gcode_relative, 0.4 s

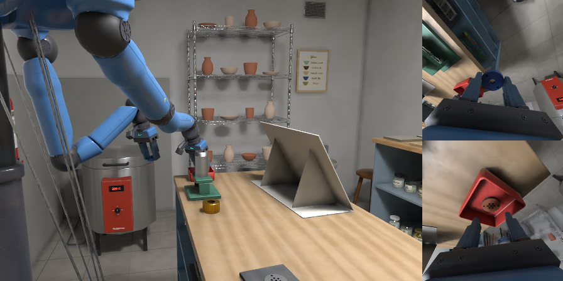R 701 131 66, 44 8 -90, -17 99 0, 54. L 467 184 131, 28 -2 -96, -20 98 -8, 46. Base. Camera -271 -897 414, 70 70 -17, 70 -71 -1

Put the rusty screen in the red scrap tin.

T1 G91 G1 X0.5 Y-0.1 Z35.9
T2 G91 G1 X0.0 Y-0.1 Z35.5 A0.0 B0.0 C0.0 S36.3
